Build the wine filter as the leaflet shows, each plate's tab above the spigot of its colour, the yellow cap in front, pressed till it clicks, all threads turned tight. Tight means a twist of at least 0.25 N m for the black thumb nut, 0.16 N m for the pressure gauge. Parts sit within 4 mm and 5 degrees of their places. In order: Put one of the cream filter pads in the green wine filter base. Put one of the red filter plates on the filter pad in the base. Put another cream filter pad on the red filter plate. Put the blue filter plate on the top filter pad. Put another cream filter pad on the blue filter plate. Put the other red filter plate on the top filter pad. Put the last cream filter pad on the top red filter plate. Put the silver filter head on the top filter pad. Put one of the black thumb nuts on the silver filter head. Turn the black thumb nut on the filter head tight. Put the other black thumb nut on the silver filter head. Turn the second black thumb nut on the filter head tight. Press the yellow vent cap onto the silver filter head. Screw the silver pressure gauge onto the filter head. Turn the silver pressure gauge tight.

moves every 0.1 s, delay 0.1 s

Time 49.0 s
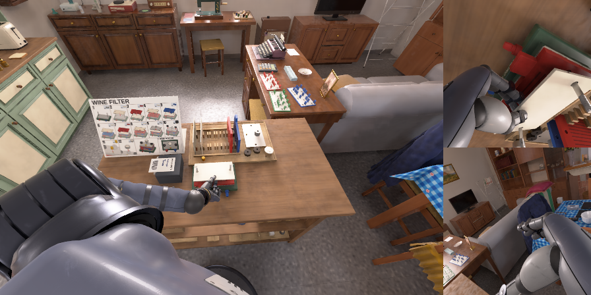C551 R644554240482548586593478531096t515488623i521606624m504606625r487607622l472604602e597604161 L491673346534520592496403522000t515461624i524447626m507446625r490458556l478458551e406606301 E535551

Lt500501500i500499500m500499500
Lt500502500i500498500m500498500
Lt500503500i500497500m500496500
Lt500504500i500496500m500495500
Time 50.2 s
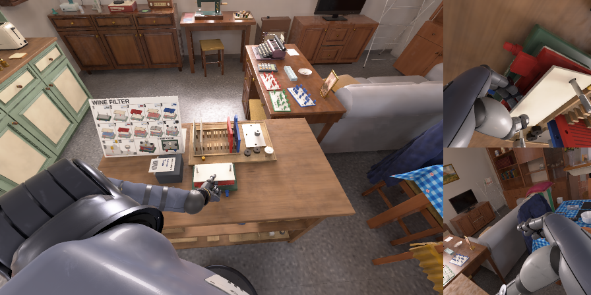C551 R644554240482548586593478531096t515488623i521606624m504606625r487607622l472604602e597604161 L491673346534520592496403522015t515468625i523438626m506439625r490458563l478460558e406606301 E535551

L496500483499499500500r500501501l500500501
L497492484497496496500m500501500r500501501
L500482492495492492500
L505478505492489490500r500501501
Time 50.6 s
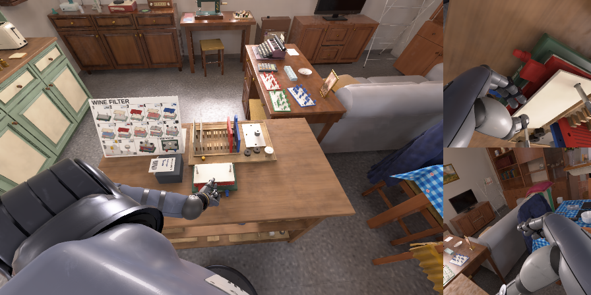C551 R644554240482548586593478531096t515488623i521606624m504606625r487607622l472604602e597604161 L490671340531521593491404525015t515468625i523438626m506437626r490459565l478460559e404605299 E535551

L508477517491488489500l501501501
L511478525491488489500e504499509
L512481528491487489500e507501510
L513483530491487488500e510501512
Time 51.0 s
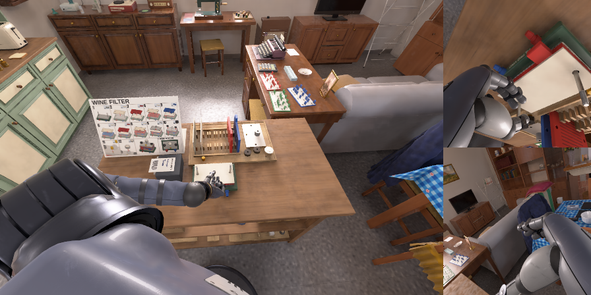C551 R644554240482548586593478531096t515488623i521606624m504606625r487607622l472604602e597604161 L493662347519529594471410534015t515468625i523438626m506438626r490460566l479461560e405604303 E535551

L513484532491488488500
L513486533491488488500
L514486534491487488500
L514488535491487488500
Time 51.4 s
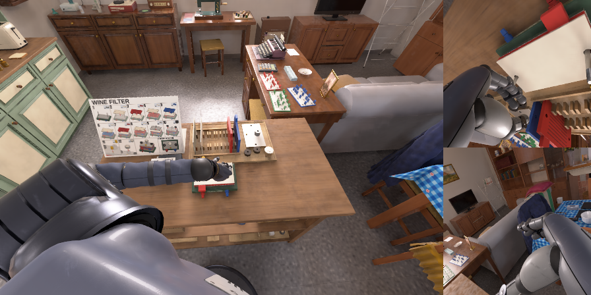C551 R644554240482548586593478531096t515488623i521606624m504606625r487607622l472604602e597604161 L498656361507539592449422538015t515468625i523438626m506438626r490460566l479461560e411605308 E535551

L514489535491488488500
L513491534491488489500
L513491534491488488500
L513492535491488488500
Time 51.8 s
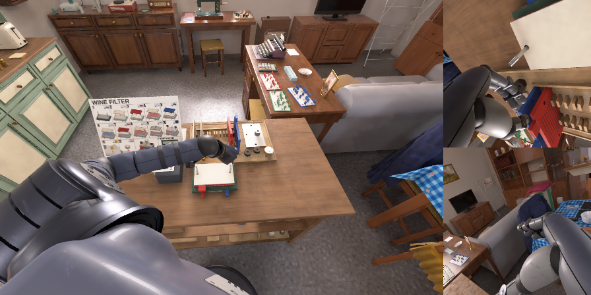C551 R644554240482548586593478531096t515488623i521606624m504606625r487607622l472604602e597604161 L504652375498551586430438536015t515468625i523438626m506438626r490460566l479461560e419606314 E535551

L513494535491488488500
L513495535491487489500e526506509
L513496534491487489500
L513497533491488488500
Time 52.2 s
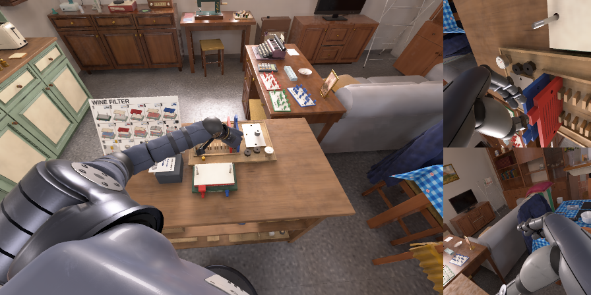C551 R644554240483548586593478531096t515488623i521606624m504606625r487607622l472604602e597604161 L509650390493563577415456528015t515468625i523438626m506438626r490460566l479461560e430608319 E535551

L512498533491488488500
L511500532491488488500
L511502531492487488500
L510504529492487488500
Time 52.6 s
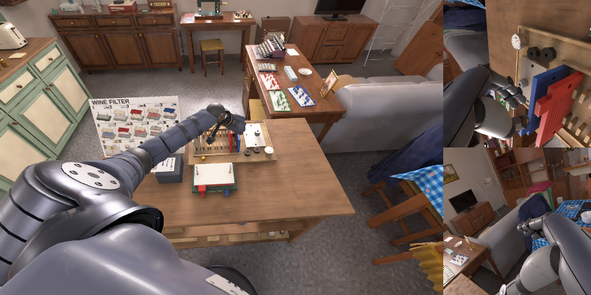C551 R644554240483548586593478531096t515488623i521606624m504606625r487607622l472604602e597604161 L514650404492574567405475516015t515468625i523438626m506438626r490460566l479461560e441608323 E535551

L510506528491488489500
L508509526491488489500
L507512522492488489500
L505514514494491491500
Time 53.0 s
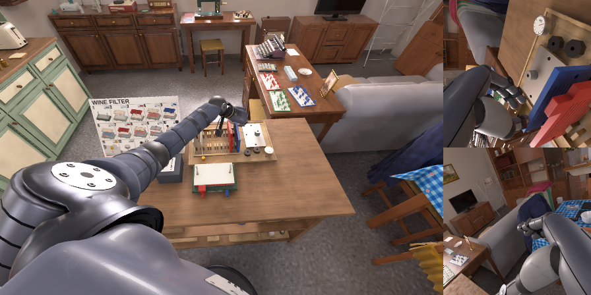C551 R644554240483548586593478531096t515488623i521606624m504606625r487607622l472604602e597604161 L518654415494584554400493500015t515468625i523438626m506438626r490460566l479461560e453605328 E535551

L503513507496494494500
L500507503498496497500
L499502501
hold
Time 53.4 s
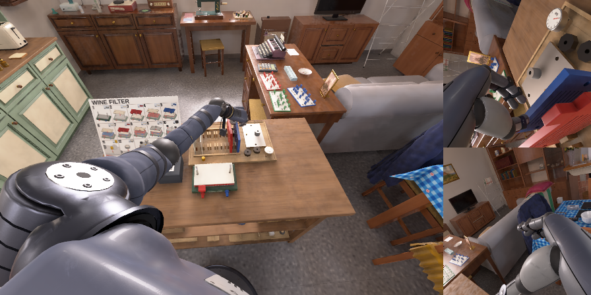C551 R644554240482548586593478531096t515488623i521606624m504606625r487607622l472604602e597604161 L519658418496587549400500492015t515468625i523438626m506438626r490460566l479461560e457605328 E535551

hold
L500506500
L500512500501500500500
L500515500
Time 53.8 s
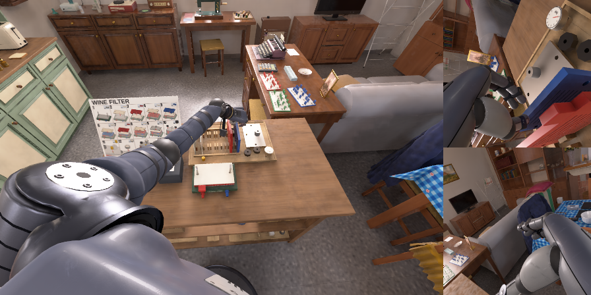C551 R644554240482548586593478531096t515488623i521606624m504606625r487607622l472604602e597604161 L519660418496587550400500492015t515468625i523438626m506438626r490460566l479461560e457605328 E535551

L500515500
L500513500
L500511500
L500507500
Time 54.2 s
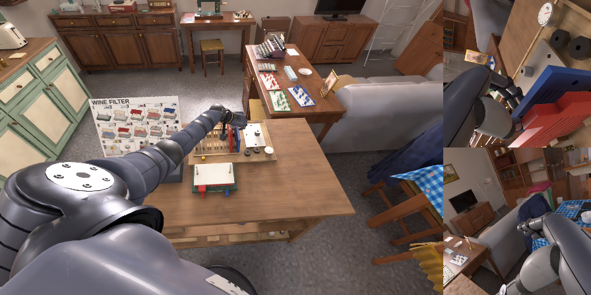C551 R644554240482548586593478531096t515488623i521606624m504606625r487607622l472604602e597604161 L519666418496587550400500492015t515468625i523438626m506438626r490460566l479461560e460606327 E535551

hold
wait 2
Lt500495500i500506500m500505500
hold
Lt500495500i500507500m500506500
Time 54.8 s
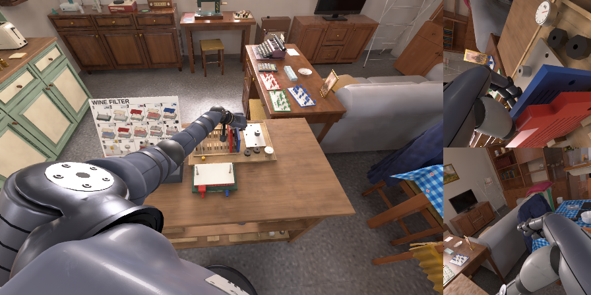C551 R644554240482548586593478531096t515488623i521606624m504606625r487607622l472604602e597604161 L519667418496586550400500492011t515466625i523440626m506440626r490460566l479461560e460606327 E535551

Lt501494498i500504498m500503498
Lt502479492i498510496m500509495r500500498l500499498
Lt504467484i497516492m499514491r500500497l501500497
Lt505464482i496518492m499516491
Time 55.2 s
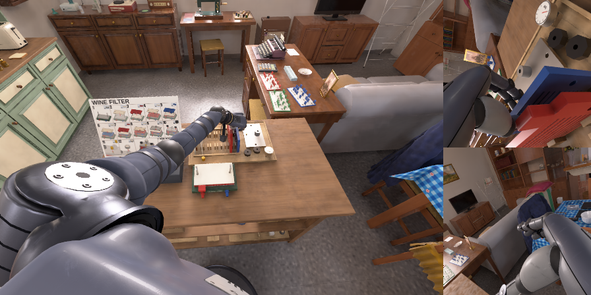C551 R644554240482548586593478531096t515488623i521606624m504606625r487607622l472604602e597604161 L519667418496586550400500492007t515464624i524442626m506442625r490460565l479461559e460606327 E535551

Li496519491m499517491r500500497l501500497
Li496519492r500500497
Ll500500498
Lr500500497l500500498
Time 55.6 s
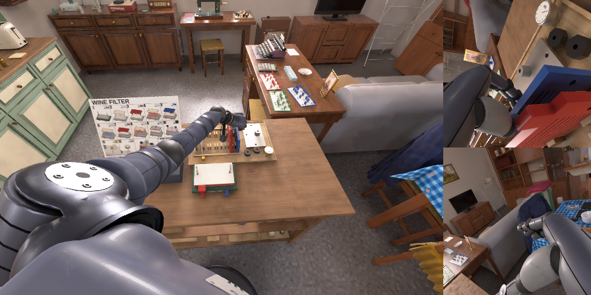C551 R644554240482548586593478531096t515488623i521606624m504606625r487607622l472604602e597604161 L519667418496586550400500492006t515464624i521443625m509443625r490460561l479461555e460606327 E535551

L500494500
L500483500r500499497l500499498
L499470500
L499460499
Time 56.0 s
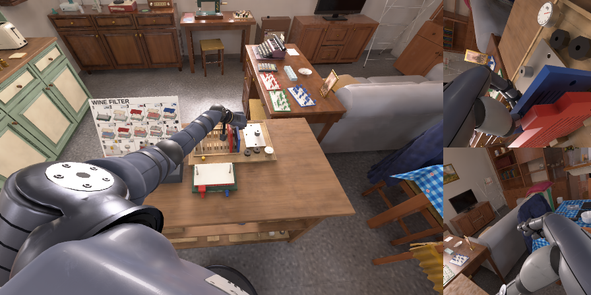C551 R644554240482548586593478531096t515488623i521606624m504606625r487607622l472604602e597604161 L519662418496586550400500492006t515464624i521443626m509443625r491460558l479460553e457606327 E535551

L500455499t504465482r499499499l500499499
L500453500
L500453500
L500453500501501501500r500499499l500499499
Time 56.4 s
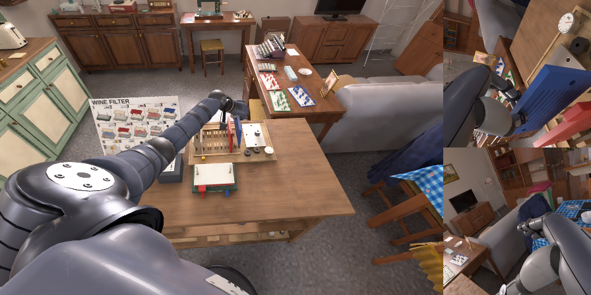C551 R644554240482548586593478531096t515488623i521606624m504606625r487607622l472604602e597604161 L519644418496586550400500492006t515464624i521443626m509443625r490459557l478459552e452603330 E535551

L499458496503504504500
L497467489506508508500
L494479483509511511500
L493488479510512512500
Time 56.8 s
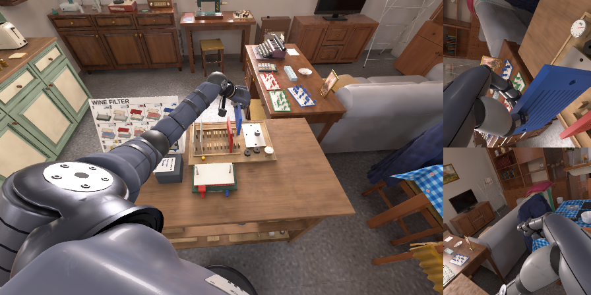C551 R644554240482548586593478531096t515488623i521606624m504606625r487607622l472604602e597604161 L518628415494582556400492500006t515464624i521443626m509443625r490458556l478458551e446600331 E535551

L492495478510512512500
L492499477509511511500
L491502476509511512500
L491504475510512512500m496517491r500499499
